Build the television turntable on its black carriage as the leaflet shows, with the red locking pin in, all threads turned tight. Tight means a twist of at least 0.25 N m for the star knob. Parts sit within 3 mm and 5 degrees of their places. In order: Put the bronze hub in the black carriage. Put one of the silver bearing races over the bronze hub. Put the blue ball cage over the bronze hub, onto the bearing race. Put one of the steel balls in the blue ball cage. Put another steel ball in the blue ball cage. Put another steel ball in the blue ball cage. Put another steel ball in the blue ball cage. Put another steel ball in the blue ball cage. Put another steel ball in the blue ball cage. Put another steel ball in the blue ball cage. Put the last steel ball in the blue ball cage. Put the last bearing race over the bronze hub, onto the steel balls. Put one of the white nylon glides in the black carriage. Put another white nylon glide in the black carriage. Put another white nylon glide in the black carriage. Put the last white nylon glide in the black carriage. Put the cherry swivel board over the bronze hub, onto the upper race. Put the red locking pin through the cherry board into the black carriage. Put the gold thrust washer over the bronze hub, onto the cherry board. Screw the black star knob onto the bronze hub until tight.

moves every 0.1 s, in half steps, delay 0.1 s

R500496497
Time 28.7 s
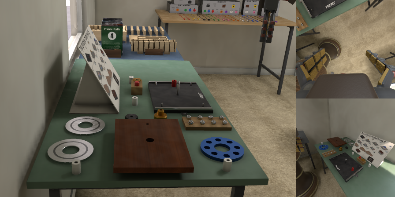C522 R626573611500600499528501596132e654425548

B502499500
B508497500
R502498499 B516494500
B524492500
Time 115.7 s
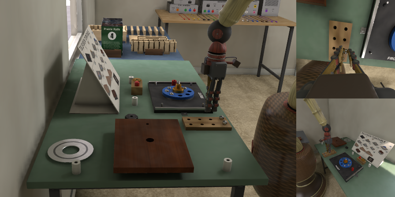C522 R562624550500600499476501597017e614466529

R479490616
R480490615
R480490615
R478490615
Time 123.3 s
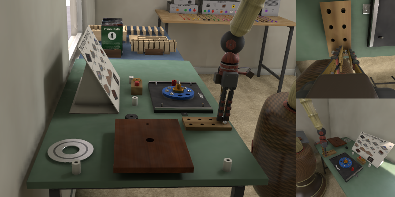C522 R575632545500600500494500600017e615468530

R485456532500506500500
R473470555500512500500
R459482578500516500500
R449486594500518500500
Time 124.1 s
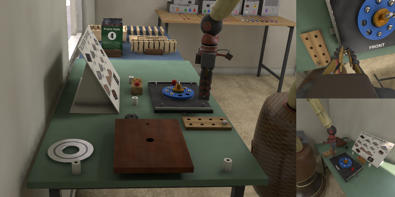C522 R559623574500600499514501599017e611468540

R452488592503518500500
R456492583503516500500
R470504557501512502500
R484514530501508502500
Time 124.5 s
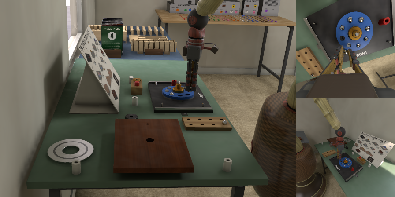C522 R550621592501600500526500597017e604473549

R495512510
hold
hold
hold
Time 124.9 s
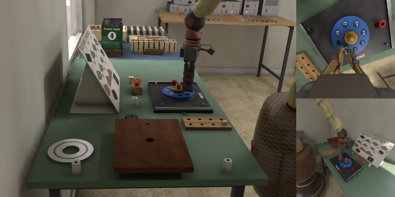C522 R548624595500600500528500596017e601475552

hold
hold
R500496497
hold
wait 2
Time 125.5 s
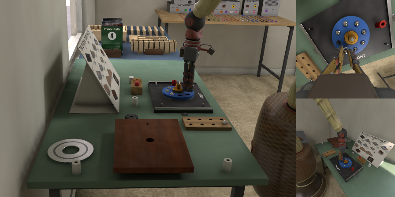C522 R548623595500600500528500596017e601475552

R503508497
R503518497
R502520499
R500514500501500502510
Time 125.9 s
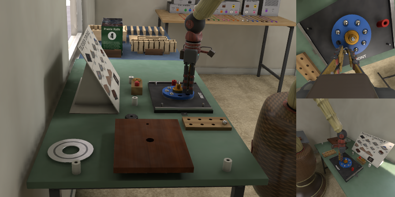C522 R548626594500600500528500596017e600476553

R503506500501500502506
hold
hold
hold
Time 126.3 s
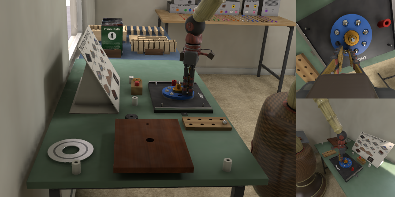C522 R548628595500600501528500596022e599477554

hold
hold
hold
R503478495
R507460486500500500505
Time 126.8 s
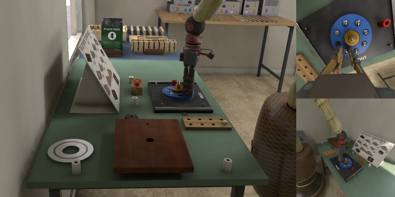C522 R548628595500600500528500596023e599477554

R515460466
R527476442
R537488420500502500500
R542494408
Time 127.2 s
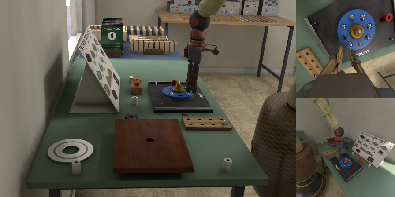C522 R552621586499600501529499596027e605472548

R547496401499502498500
R548496400
R547496401497502500500
R547498401
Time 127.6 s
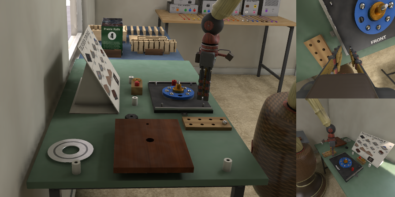C522 R562621566500600501530499595028e613467537

R547498401
R547496401497502500500
R544496407
R538500419
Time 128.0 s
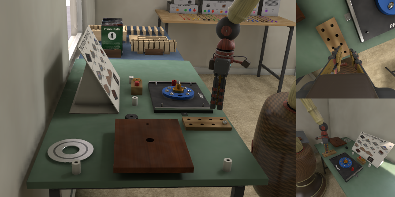C522 R571621545500600501531499595028e622464527

R528510444
R517518467
R507514486
hold
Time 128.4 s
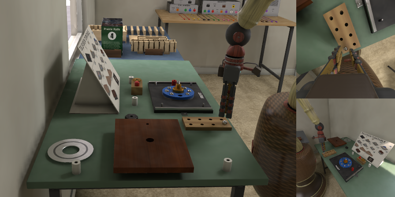C522 R576624535500600501531499595028e626464523

hold
hold
hold
R501498502
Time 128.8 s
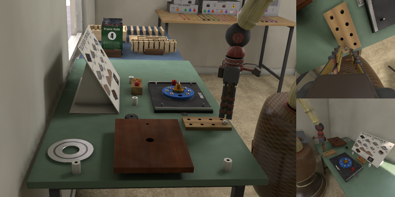C522 R576624534500600500531500595028e625464523

R501498504
hold
hold
hold
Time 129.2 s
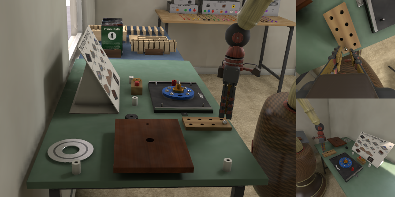C522 R576624535500600500531500595028e625464523

R503518503
R503536503
R503540503
R501528502
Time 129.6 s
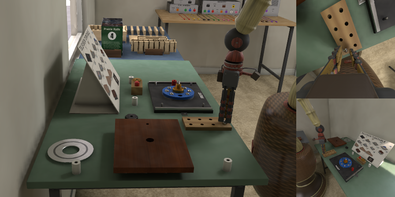C522 R576629535500600500531500595028e621466524

R506514500
hold
hold
R501498502500502500481
